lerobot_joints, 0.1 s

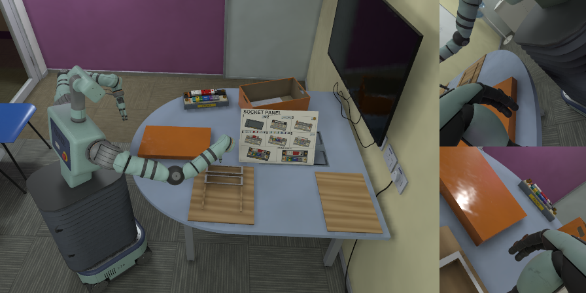R joints 58 49 -6 59 112 -108 -24, 628 -367 101, 0 1 -100, 49 87 1, 66, tips 13 0 105, 20 78 105, 5 79 106. L joints 47 86 -33 126 139 -77 -33, 376 219 131, 0 0 -100, 17 99 0, 54, tips 13 -6 104, 20 -72 106, 5 -73 105. Torso joints 162. Base. Camera -240 -1389 1419, 47 56 -68, 77 -64 2
{"right_j1.pos": 58.3, "right_j2.pos": 49.4, "right_j3.pos": -5.6, "right_j4.pos": 59.4, "right_j5.pos": 112.5, "right_j6.pos": -107.9, "right_j7.pos": -23.9, "right_grip.pos": 82, "right_thumb_x.pos": 12.8, "right_thumb_y.pos": 0.1, "right_thumb_z.pos": 104.6, "right_index_x.pos": 20.3, "right_index_y.pos": 78.4, "right_index_z.pos": 105.4, "right_middle_x.pos": 5.2, "right_middle_y.pos": 78.7, "right_middle_z.pos": 105.5, "left_j1.pos": 46.8, "left_j2.pos": 86.0, "left_j3.pos": -33.1, "left_j4.pos": 126.1, "left_j5.pos": 139.4, "left_j6.pos": -77.4, "left_j7.pos": -33.4, "left_grip.pos": 66, "left_thumb_x.pos": 12.9, "left_thumb_y.pos": -6.2, "left_thumb_z.pos": 104.4, "left_index_x.pos": 20.2, "left_index_y.pos": -72.1, "left_index_z.pos": 105.6, "left_middle_x.pos": 5.5, "left_middle_y.pos": -72.7, "left_middle_z.pos": 105.5, "t1.pos": 162.5, "forward.pos": 0.0, "left.pos": 0.0, "turn_left.pos": 0.0}

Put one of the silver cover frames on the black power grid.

{"right_j1.pos": 58.3, "right_j2.pos": 49.4, "right_j3.pos": -5.8, "right_j4.pos": 60.0, "right_j5.pos": 112.3, "right_j6.pos": -107.9, "right_j7.pos": -23.4, "right_grip.pos": 81, "right_thumb_x.pos": 12.7, "right_thumb_y.pos": 0.2, "right_thumb_z.pos": 104.6, "right_index_x.pos": 19.9, "right_index_y.pos": 78.7, "right_index_z.pos": 105.4, "right_middle_x.pos": 5.2, "right_middle_y.pos": 78.9, "right_middle_z.pos": 105.5, "left_j1.pos": 46.2, "left_j2.pos": 86.4, "left_j3.pos": -32.7, "left_j4.pos": 125.9, "left_j5.pos": 139.8, "left_j6.pos": -77.3, "left_j7.pos": -34.3, "left_grip.pos": 66, "left_thumb_x.pos": 13.0, "left_thumb_y.pos": -5.7, "left_thumb_z.pos": 104.3, "left_index_x.pos": 20.1, "left_index_y.pos": -71.9, "left_index_z.pos": 105.6, "left_middle_x.pos": 5.7, "left_middle_y.pos": -72.9, "left_middle_z.pos": 105.4, "t1.pos": 162.5, "forward.pos": -3.8, "left.pos": -21.8, "turn_left.pos": 0.0}
